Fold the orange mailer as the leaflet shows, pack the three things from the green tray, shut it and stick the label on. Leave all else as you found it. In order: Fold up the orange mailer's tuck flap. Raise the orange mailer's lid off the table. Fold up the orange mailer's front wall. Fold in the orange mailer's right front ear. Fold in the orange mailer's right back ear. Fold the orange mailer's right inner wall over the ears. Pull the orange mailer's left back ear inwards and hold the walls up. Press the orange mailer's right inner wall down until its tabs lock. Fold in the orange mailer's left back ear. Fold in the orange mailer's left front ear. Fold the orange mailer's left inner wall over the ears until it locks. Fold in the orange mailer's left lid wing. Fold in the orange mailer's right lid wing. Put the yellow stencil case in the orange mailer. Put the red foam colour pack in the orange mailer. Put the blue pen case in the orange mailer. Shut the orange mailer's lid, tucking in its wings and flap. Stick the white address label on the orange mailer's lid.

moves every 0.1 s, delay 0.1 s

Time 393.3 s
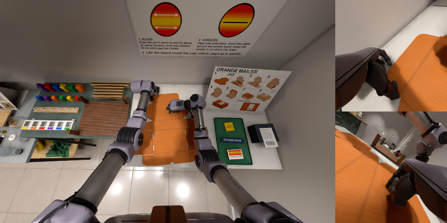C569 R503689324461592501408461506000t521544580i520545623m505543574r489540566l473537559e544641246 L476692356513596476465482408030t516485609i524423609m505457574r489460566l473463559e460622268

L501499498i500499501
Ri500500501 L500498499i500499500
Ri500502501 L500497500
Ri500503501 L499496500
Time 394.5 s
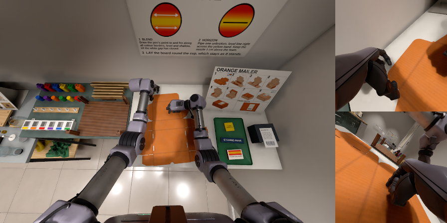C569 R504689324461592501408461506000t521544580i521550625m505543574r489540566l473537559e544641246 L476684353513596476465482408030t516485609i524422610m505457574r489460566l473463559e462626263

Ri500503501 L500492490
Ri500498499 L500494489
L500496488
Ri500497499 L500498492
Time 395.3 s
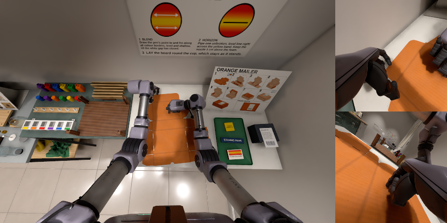C569 R503689324460592501408460506000t521544580i520548624m505543574r489540566l473537559e544641246 L476681348513596476464482408030t516485609i524422610m505457574r489460566l473463559e464630258

Ri500496498 L496500511500498500500
Ri500494497 L492501524500495500500
R501503499500500499500i500494497 L492511527500495500500
Ri500495498 L496526519
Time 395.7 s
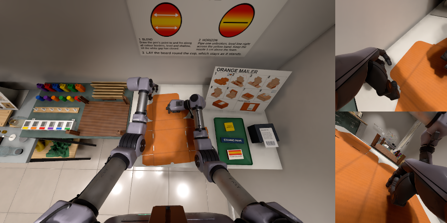C569 R503689324460592501408460506000t521544580i520547624m505544574r489540566l473537559e544641246 L474682355514596476468482407030t516485609i524422610m505457574r489460566l473463559e462627263

Ri499490496 L499524509
Ri499494497 L500511503501500500500
Ri499491496
Ri499490495
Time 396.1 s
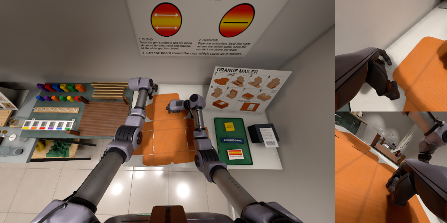C569 R503689324461592502408461506000t521544580i520546624m505543574r489540566l473537559e544641246 L473689358515596476469482407030t516485609i524422610m505457574r489460566l473463559e459621269

Ri499491496
Ri499490495
Ri499490495
L501501498
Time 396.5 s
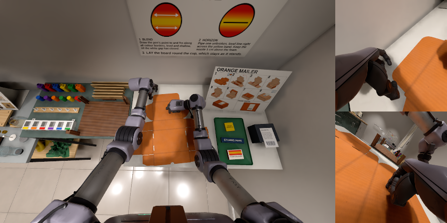C569 R503689324461592502408461506000t521544580i520542622m505543574r489540566l473537559e544641246 L473689358515596476469482407030t516485609i524422610m505457574r489460566l473463559e459621269

hold
hold
Ri500495497 L501500500
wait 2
Ri500496498
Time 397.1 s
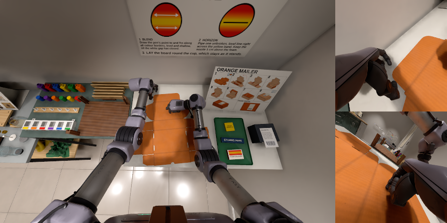C569 R503689324461592502408461506000t521544580i520540621m505543574r489540566l473537559e544641246 L474689358515596477469482407030t516485609i524422610m505457574r489460566l473463559e459621269

L501504499
L501512497
L500515496
L500510495
L500505493
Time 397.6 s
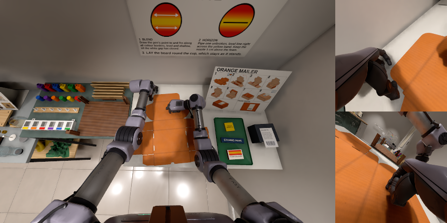C569 R503689324461592502408461506000t521544580i520540621m505543574r489540566l473537559e544641246 L474693358515596477469482407030t516485609i524423609m505457574r489460566l473463559e459621269

Ri500496498 L501504491
L501504490
Ri500497498 L501504490
L501504491i500500502
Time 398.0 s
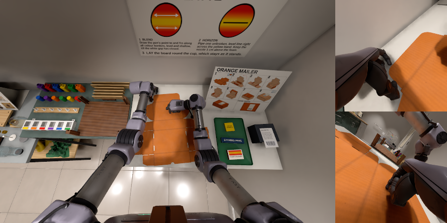C569 R503689324461592501408461506000t521544580i520540621m505543574r489540566l473537559e544641246 L474693356515596477469483406030t516485609i524423609m505457574r489460566l473463559e460624266

L502504490
Ri500497499 L502505490
Li500503501
L502506493i500504501
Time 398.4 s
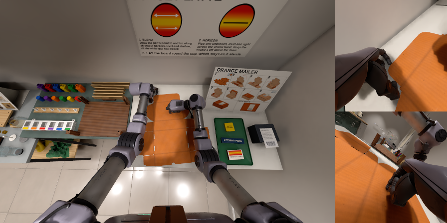C569 R503689324461592501408461506000t521544580i520539620m505543574r489540566l473537559e544641246 L474692354515596478470483406032t516485609i524420610m505457574r489460566l473463559e460627263

hold
Li500505501
Ri500499499 L502505493
L502504493i500506500
Ri500501500 L502503493
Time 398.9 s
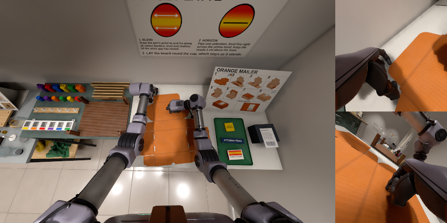C569 R503689324461592501408461506000t521544580i520538620m505543574r489540566l473537559e544641246 L474692354515596478470483406032t516485609i524420611m505457574r489460566l473463559e460627263

Ri500502501 L502502493i499507499
L502500495
L502499496i500507499
L502498497
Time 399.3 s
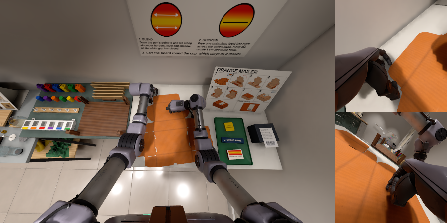C569 R503689324461592501408461506000t521544580i520538620m505543574r489540566l473537559e544641246 L474692353515596477470482406031t516485609i524422611m505457574r489460566l473463559e460627263

Ri500503501 L502497496i500506498
L502495495
L502494495
L501493496i500499500
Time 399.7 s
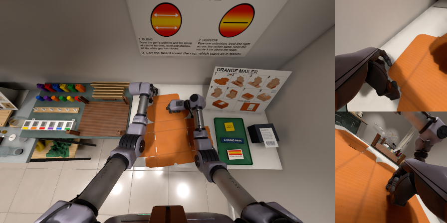C569 R504689324461592502408461506000t521544580i520540620m505543574r489540566l473537559e544641246 L475689352515596477469482407028t516485609i523427609m505457574r489460566l473463559e461628261

Ri500501501 L500491497i501496501
L500490495
Ri500500501 L500489494
L501489492i500499500
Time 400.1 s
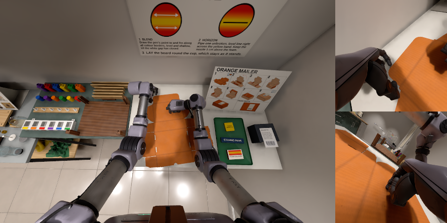C569 R503689324461592501408461506000t521544580i520539621m505543574r489540566l473537559e544641246 L474686350515596477469482407030t516485609i524424610m505457574r489460566l473463559e462629260

Ri500501500 L501490491
Ri500500499 L500493490
Ri500501500 L500495489
Ri500502501 L500496490
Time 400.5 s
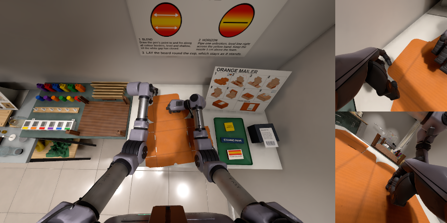C569 R503689324461592501408461506000t521544580i520539620m505543574r489540566l473537559e544641246 L475682346515596477469482407030t516485609i524423610m505457574r489460566l473463559e463632256

L501499494
hold
hold
Ri500501501
hold
